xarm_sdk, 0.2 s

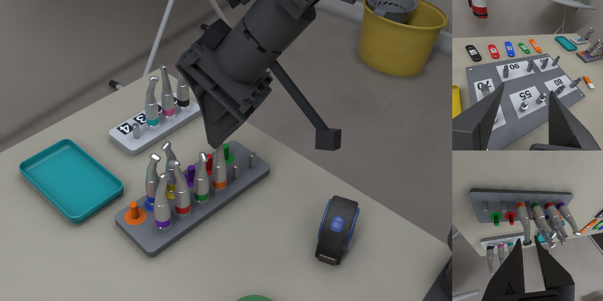R 382 -212 106, 46 28 -84, -28 95 16, 23. L 300 376 134, 73 -53 -43, -58 -82 4, 75. Camera 79 142 528, 46 -56 -69, -75 -66 2
right.set_servo_cartesian([382.3, -212.2, 105.9, 169.4, 31.2, -168.8])
right.set_gripper_position(263)
left.set_servo_cartesian([299.7, 376.1, 133.6, 174.7, -64.5, -30.5])
left.set_gripper_position(850)

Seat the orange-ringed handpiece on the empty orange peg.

right.set_servo_cartesian([382.4, -212.2, 104.6, 169.4, 31.2, -168.8])
right.set_gripper_position(262)
